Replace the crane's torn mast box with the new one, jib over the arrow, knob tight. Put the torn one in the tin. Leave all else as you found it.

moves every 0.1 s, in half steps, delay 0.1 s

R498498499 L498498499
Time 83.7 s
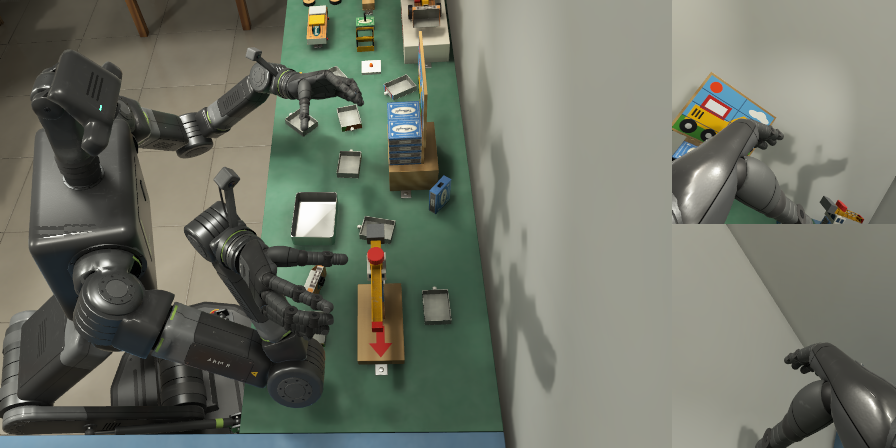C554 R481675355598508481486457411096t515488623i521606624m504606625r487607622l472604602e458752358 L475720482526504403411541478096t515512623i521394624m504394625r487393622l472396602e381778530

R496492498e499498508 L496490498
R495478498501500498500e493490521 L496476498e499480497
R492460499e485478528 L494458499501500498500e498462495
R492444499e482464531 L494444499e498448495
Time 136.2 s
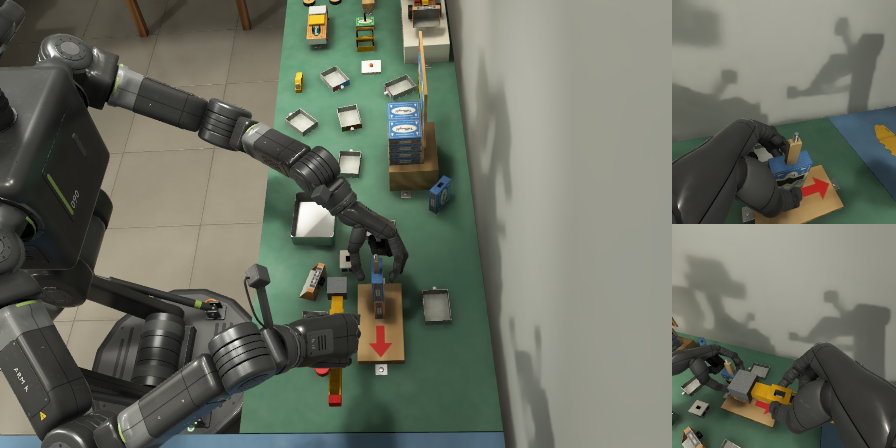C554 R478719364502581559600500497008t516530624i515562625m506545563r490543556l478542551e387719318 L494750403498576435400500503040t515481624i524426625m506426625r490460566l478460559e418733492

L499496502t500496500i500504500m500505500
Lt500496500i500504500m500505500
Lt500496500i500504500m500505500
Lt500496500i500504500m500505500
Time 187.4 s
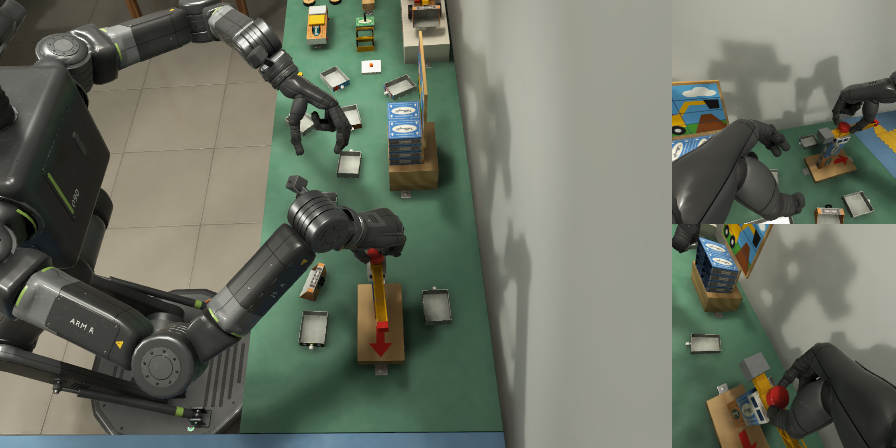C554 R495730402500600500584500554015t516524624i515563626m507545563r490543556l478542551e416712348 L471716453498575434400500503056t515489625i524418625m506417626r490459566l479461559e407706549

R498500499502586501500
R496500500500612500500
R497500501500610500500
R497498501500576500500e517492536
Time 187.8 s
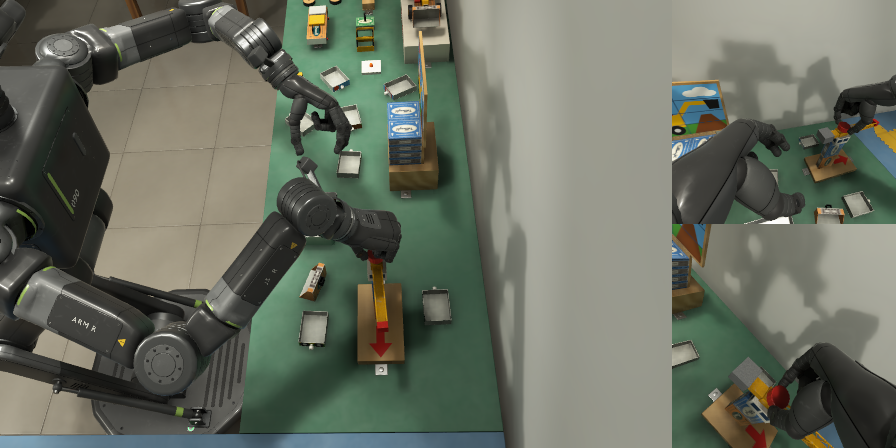C554 R495730402500600501599500514015t516524624i515563626m507545563r490543556l478542551e417713350 L471716453498575434400500503056t515489625i524418625m506417626r490459566l479461559e407706549

hold
hold
hold
hold
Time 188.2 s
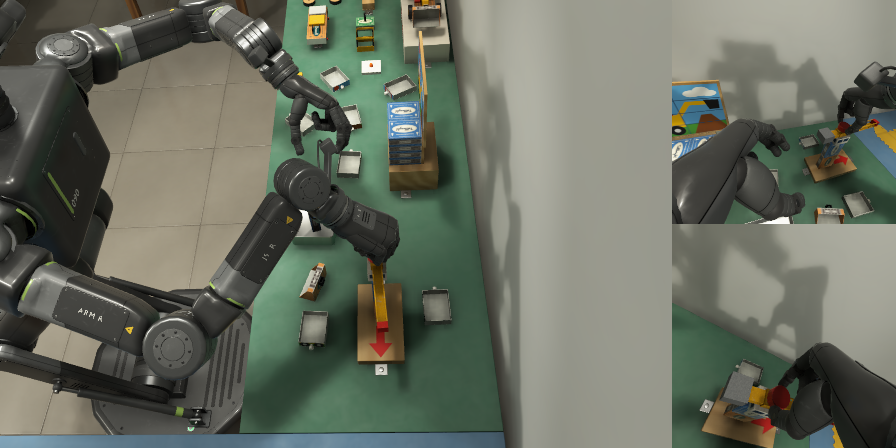C554 R495730402500600501598500480015t515524624i515563626m507545563r490543556l478542551e419712355 L471716453498575434400500503056t515489625i524418625m506417626r490459566l479461559e407706549

R495500502t501506499i501493498
R492500503t499500500i500499500
R486498502t500499500i500501500
R482498501t501498500
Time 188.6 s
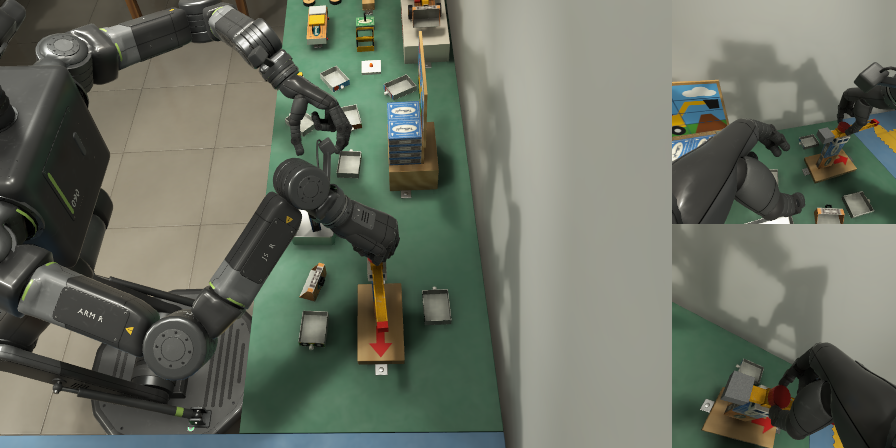C554 R495730402500600501598500481016t514524624i515566626m507545563r490543556l478542551e419712355 L471716453498575434400500503056t515489625i524418625m506417626r490459566l479461559e407706549

R478500501t500497500i500499499
R475500498t500496500i500498499
R468500484499496502500t500491500i501505498m500499504r500498503l500499501
R458500471499492502500t501493500m500499506r500499503l501498505
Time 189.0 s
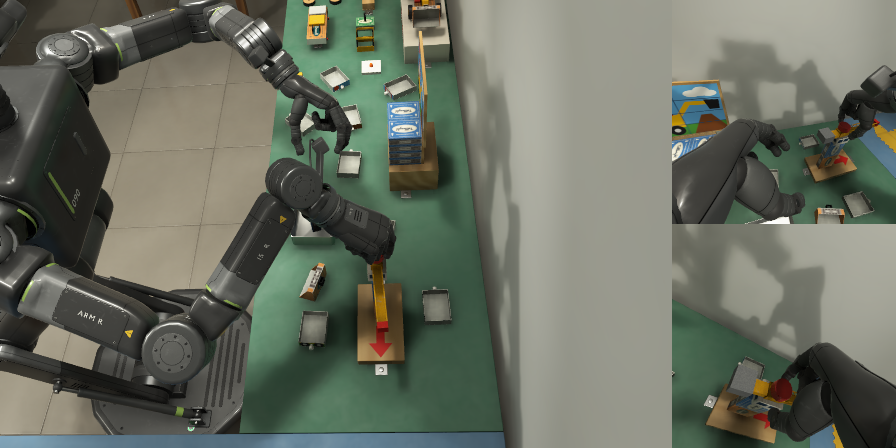C554 R492730402501600501598499481026t514521624i514578627m507545563r490543556l478542551e418713353 L471716453498575434400500503056t515489625i524418625m506417626r490459566l479461559e407706549

R452500479499490502500t501497500i502497498m500500506r500498506l500499504
R453498501500490500500t500501501i501491499m499500506r500499504l500499502
R468498532500488500500i502489500m499499505l500500502
R488498552500486500500i503489500r500500502
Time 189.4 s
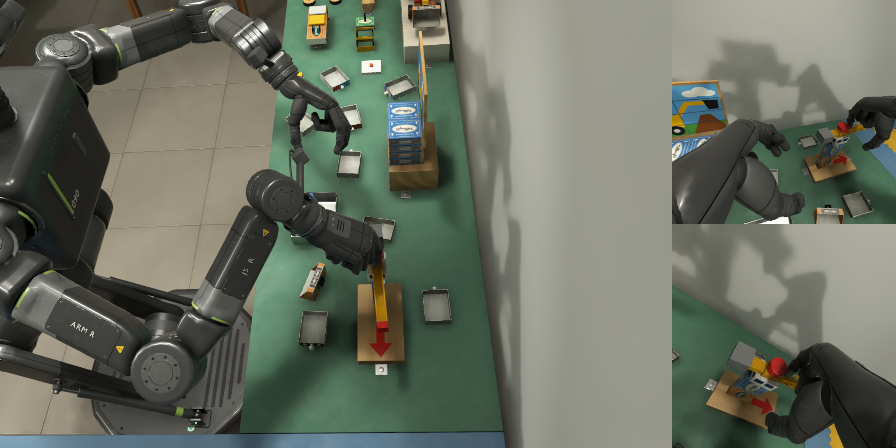C554 R484730399501600500599499486031t515516624i513581624m506544571r490541562l478540555e415715347 L471715453498575434400500503056t515489625i524418625m506417626r490459566l479461559e407706549

R515498555502484501500t500501500i503493500r500500502
R539500535499486502500m500500501r500500502l500500502
R542500495499488502500i500502501r500500502
R530498463500488500500i499504501
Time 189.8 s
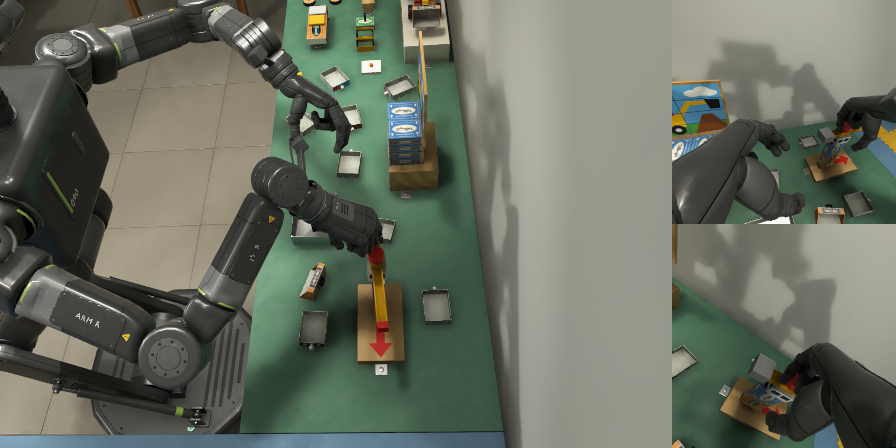C554 R488730407500600500600500495025t515518625i516572624m506543574r490541564l478540558e417715352 L471716454498575434400500503056t515489625i524418625m506417626r490459566l479461559e407706549

R504496443501488498500i499504501r500499501l501500501
R481496439501490498500i498504500r500499501
R461498459500490500500
R451498491500488500500i499491500l500499501e481506470
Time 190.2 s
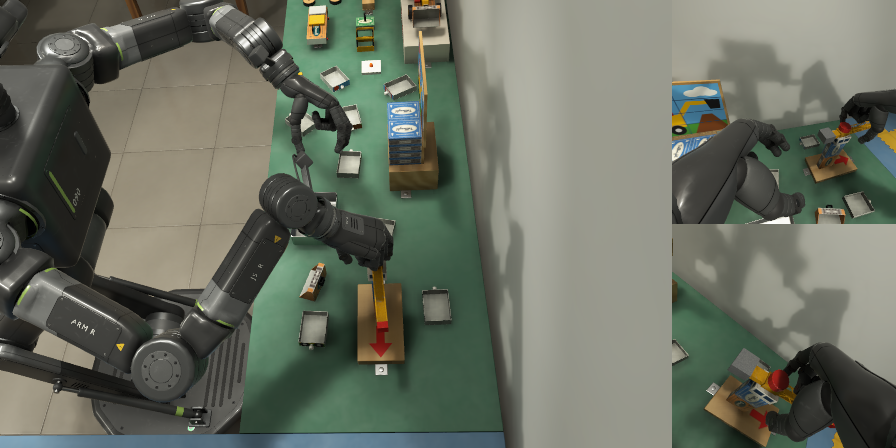C554 R489730398500600501600500503031t515518625i515584626m506543574r490540566l479540559e415715347 L471716454498575434400500503056t515489625i524418625m506417626r490459566l479461559e407706549

R462498527500488500500i500490500e496502494
R478498549500488500500i501490500
R505500557502486501500i502492499
R529500543500486500500i501500500
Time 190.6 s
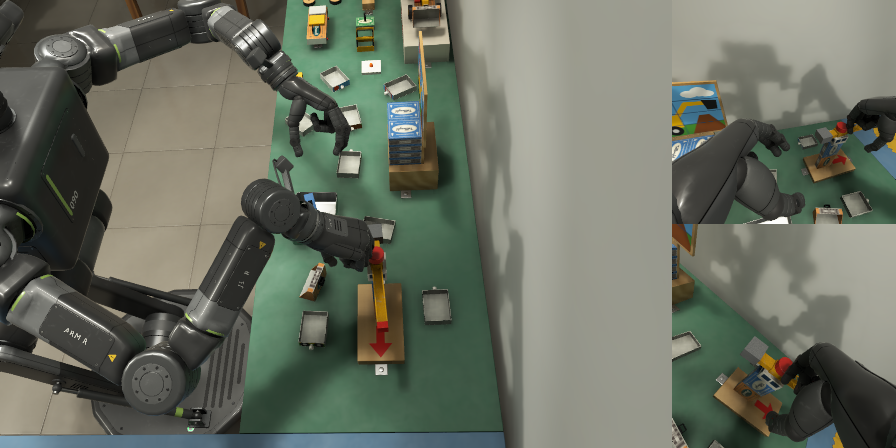C554 R483730401500600501600500509024t515517624i514571625m506543574r490540566l478539560e413715344 L470715452498576434400500504056t515489625i524418625m506417626r490459566l479461559e407706549

R542500503500488500500i501503500
R537498471500488500500i500505501
R515496447500488500500i499506501
R492496435500490500500i498506501
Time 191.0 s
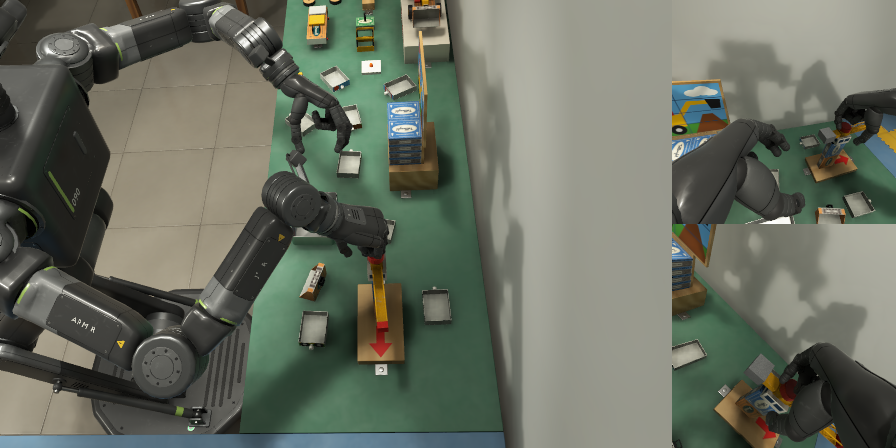C554 R490730404500600501598500519026t515518625i517574625m506543574r490540566l478539560e415714348 L471716454498575434400500503056t515489625i524418625m506417626r490459566l479461559e407706549

R467500450500492500500
R454500481500490500500i499492499
R456498520500488500500i500491499
R469498545500486500500i501491499
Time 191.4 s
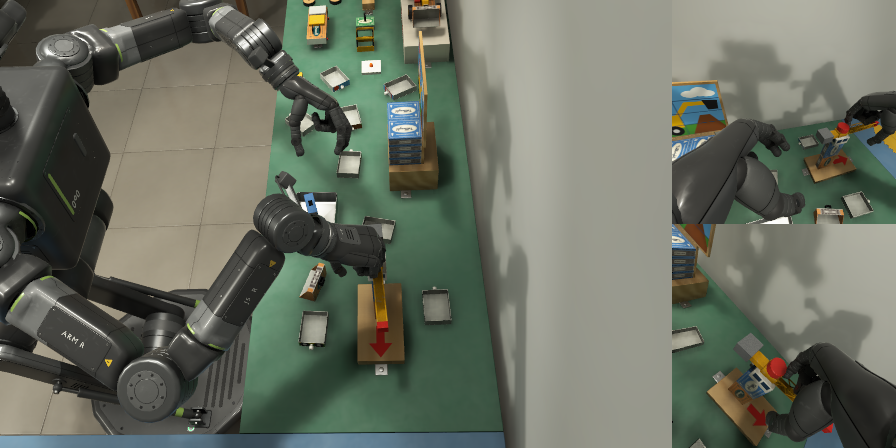C554 R486730395500600500597500524029t515517624i513581625m506543574r490540566l478539560e411715341 L471716453498575434400500503056t515489625i524418625m506417626r490459566l479461559e407706549

R496498557500486500500i502494500
R523498547500486500500
R541500512500488500500i500504501
R542500479500488500500i499507501
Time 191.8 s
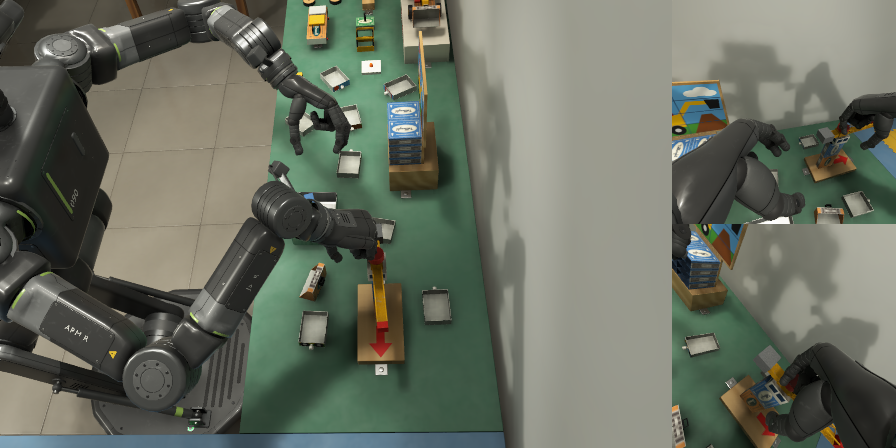C554 R487730404500600500594500534023t515517625i516569624m506543574r490540566l478539560e414715345 L471716454498575434400500503056t515489625i524418625m506417626r490459566l479461559e407706549

R526498452500488500500i499508501
R503498438500490500500i498506501
R475500447500490500500i499499500
R455500473500490500500i499494500
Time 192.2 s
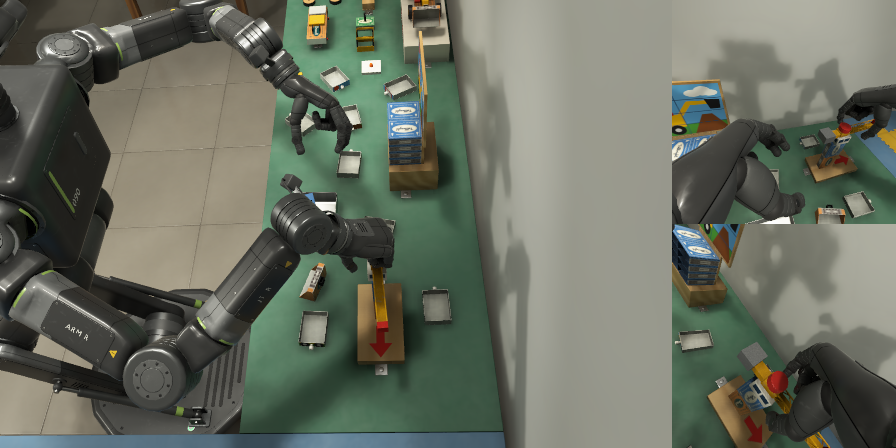C554 R491730397499600501592500540030t515518625i515583626m506543574r490540566l478539560e413714343 L471716454498575434400500503056t515489625i524418625m506417626r490459566l479461559e407706549

R451498511500490500500i500492499
R462498540500488500500i502491499
R486498557500486500500i502493500
R514498552500486500500
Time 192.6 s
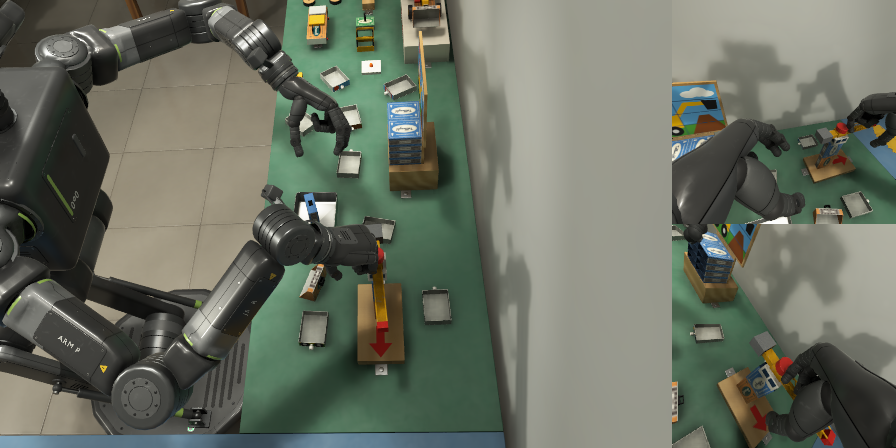C554 R484730397500600501589500545025t515517624i515571624m506543574r490540566l478539560e410716339 L471715452498576434400500504056t515489625i524418625m506417626r490459566l479461559e407706549

R537500521500486500500i501504501
R544500489500488500500i500508501
R534498458500488500500i499508501e502482495
R515498441498490499500i498506500
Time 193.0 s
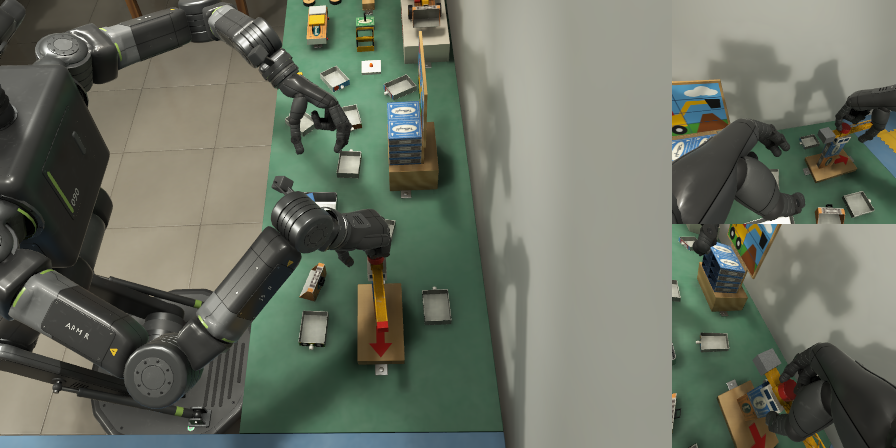C554 R490730402500600501584500554027t515518625i517575626m506543574r490540566l478539560e414714345 L471716454498575434400500503056t515489625i524418625m506417626r490459566l479461559e407706549

R485498445498490499500
R461500470500490500500
R450498504500488500500i500493500
R453498532500488500500i501488500
